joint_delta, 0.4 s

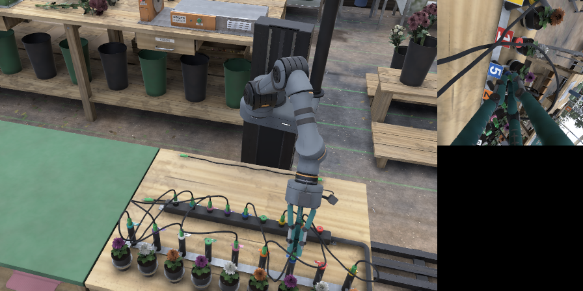R joints -2 -34 39 95 -54 24 94, 703 265 931, 56 8 -82, 29 91 29, 14. Torso joints 731. Base. Camera 1415 286 1861, -73 -27 -63, -36 93 2

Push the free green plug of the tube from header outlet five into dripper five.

R483531540476571501422486 T498 B500500500
